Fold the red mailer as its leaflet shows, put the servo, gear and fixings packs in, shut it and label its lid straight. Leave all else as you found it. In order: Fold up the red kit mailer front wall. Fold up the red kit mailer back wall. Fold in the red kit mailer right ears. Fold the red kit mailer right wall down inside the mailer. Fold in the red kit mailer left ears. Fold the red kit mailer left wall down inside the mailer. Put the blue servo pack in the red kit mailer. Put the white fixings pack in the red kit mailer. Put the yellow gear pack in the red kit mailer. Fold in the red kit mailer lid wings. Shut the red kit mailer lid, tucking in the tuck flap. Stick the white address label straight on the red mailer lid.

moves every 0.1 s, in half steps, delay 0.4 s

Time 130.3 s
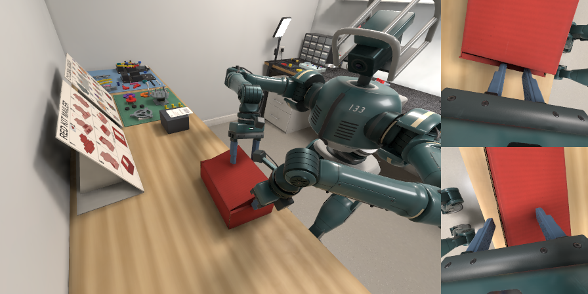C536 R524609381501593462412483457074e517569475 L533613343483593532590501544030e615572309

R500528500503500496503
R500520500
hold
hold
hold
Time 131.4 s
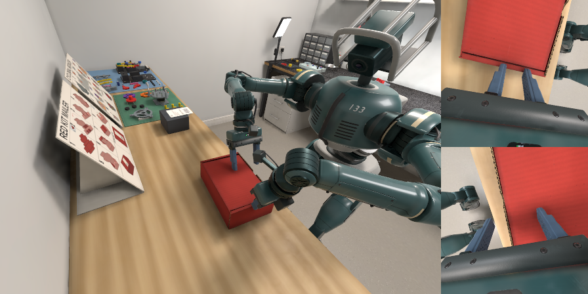C536 R526615382513594468410498456077e517573473 L533613343483593532590501544030e615572309

R449466569502550508500 L529462449489436505500
R446478577503558510500e510476573 L526474452489434505500
R447482579502560513500e514478571 L526476452487432506500
R447484579502560513500e516484566 L528476451487432506500
R447486579503560510500e516488557 L527476454489434505500
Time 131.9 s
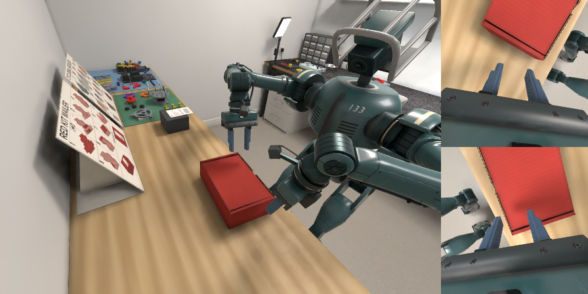C536 R518602391505595468403497475041e518567479 L540602332474595519570505571040e625565306

R447484579503560510500 L520480464491446504500
R448484576503558510500 L516486473493460503500
R460488559502544508500 L508494485496480502500
R472492540501530506500
R485496520502516504500
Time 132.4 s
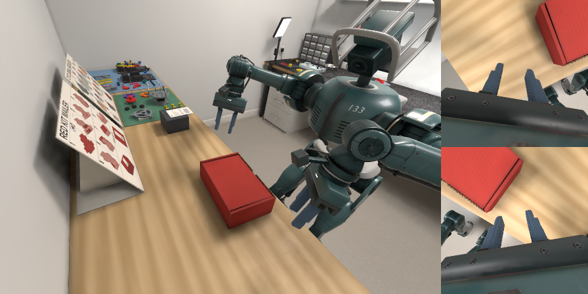C536 R504597413479594474406487531040e521562498 L547595320465593490516517597040e636560304

hold
hold
hold
hold
hold
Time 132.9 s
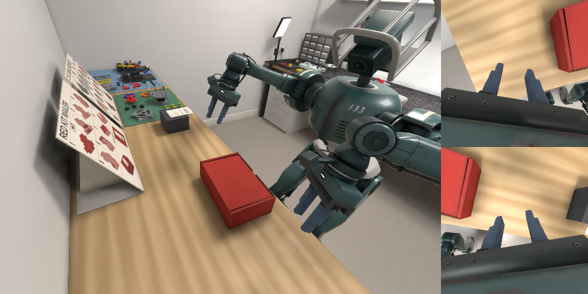C536 R496594425467593483420482557040e524561505 L549594317466593483503519598040e638558304

R500502500
hold
R500502500
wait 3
B504496498
B509488494
B515480491
B519473489
B522470487
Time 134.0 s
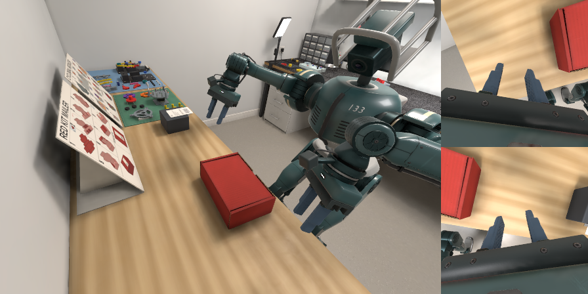C536 R496595425467593484420481557040e524561505 L548594317466593483504519598040e638558304

B522469486
B521471487
B517476490
B512484493
B506493497
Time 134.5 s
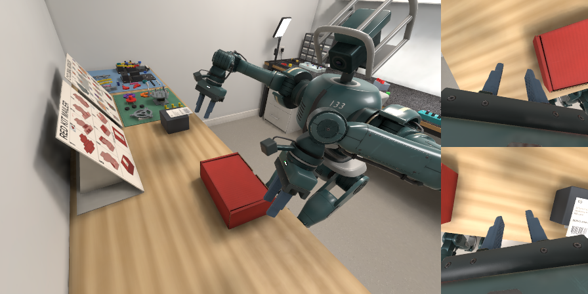C536 R482595436466593485422481560040e514561514 L530594327465593485507519598040e621558309

hold
hold
hold
hold
hold
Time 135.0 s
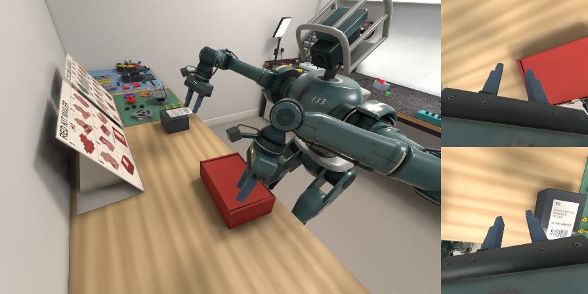C536 R471595445466593486424482562040e505561524 L516594335465593486510519598040e604558315

R500500513501490506496
R500500529502478514500
R499500549504466522500
R499502563507454528500
R500502569507448532500
R500500569507448534500
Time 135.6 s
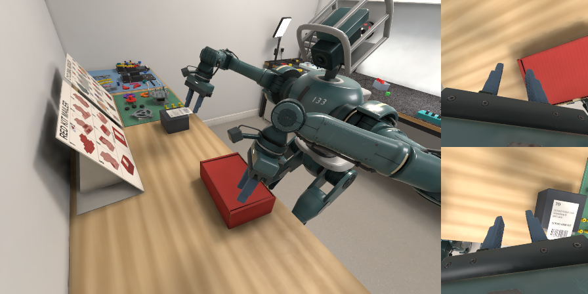C536 R471595446465592485422480560037e505562525 L517594335465593486510519598040e605558315

R500500569507448534500
R500502569507448532500
R498502570507448532500
R498502570507448532500
R498500570507448534500
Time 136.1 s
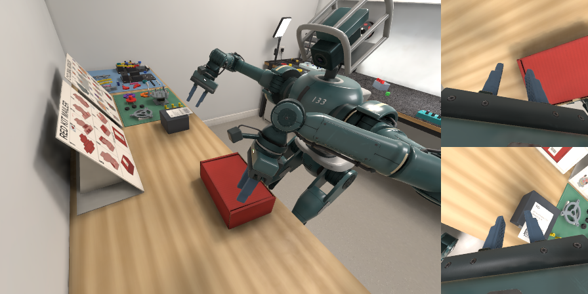C536 R471595461451583474414458528036e519570547 L517594335465593486510519598040e604558315

R499500572507448534500e591536532
R500504569507448534500
R497512563504450536500
R495534549494458538500
R490552531483470539500e552544502
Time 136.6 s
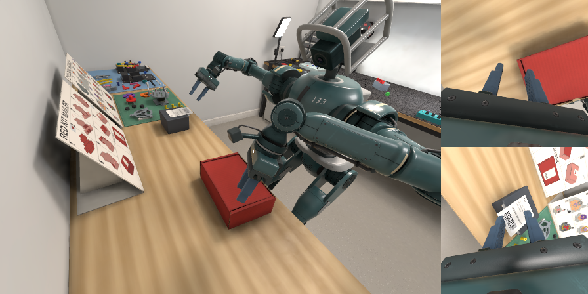C536 R471595479445569453428432484036e546580564 L517594335465593486510519598040e604558315

R490554511481484529500e535542499
R492542497484496519500e518532496
R496524495491500509500
hold
R502502499
